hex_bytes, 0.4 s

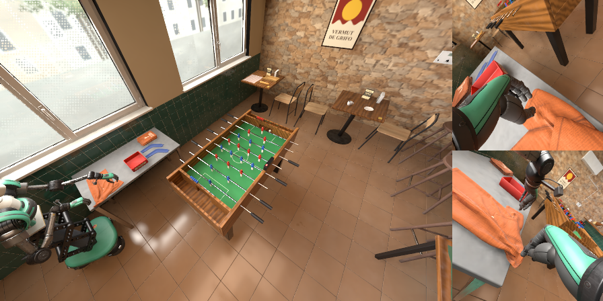R -1414 1341 597, 16 97 19, 61 -24 75, 0, tips 8 54 122, 20 43 123, 1 56 130, -12 47 122, -27 49 109. L -1288 1373 843, 1 100 0, -86 1 -51, 20, tips 15 -29 124, 21 -64 125, 4 -64 125, -13 -63 121, -28 -64 110. Base. Camera 1436, -4 74 67, 100 6 0

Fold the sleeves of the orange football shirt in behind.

80281277C800800800FFF7DE65D8BF8238E18747F78A584B8008348007FF8338007FF7F678A800800800C708008008008008008008008008008008008008007F2801800800800
